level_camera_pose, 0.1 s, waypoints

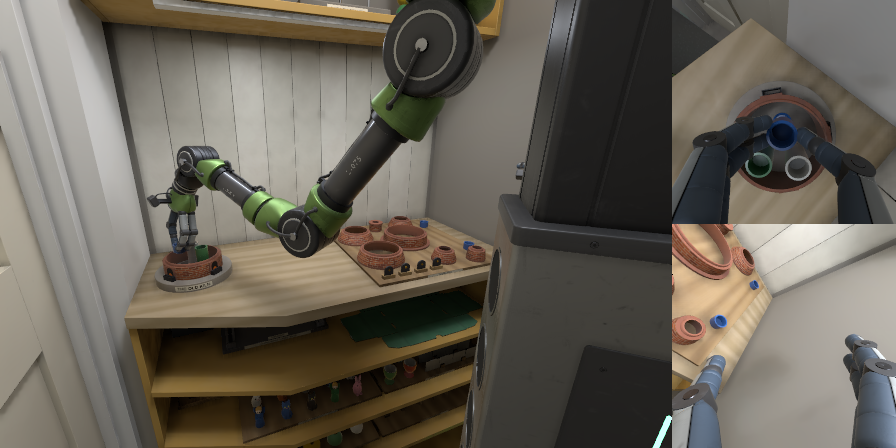R 503 191 842, -4 35 94, 27 -90 35, 126, tips 0 -75 146, 12 74 147, -12 74 147. L -420 315 776, -13 97 -18, -78 1 62, 25, tips 0 21 145, 12 -21 146, -12 -21 147. Base. Camera 1239, 0 32 95, 100 0 0
R626548461496535594527410535126t500500500i500500500m500500500 L395579444487597482422501562025t500500500i500500500m500500500 B500500500

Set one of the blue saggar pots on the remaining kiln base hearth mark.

L395580444486597482422501562010t500494498i500504499m500507498
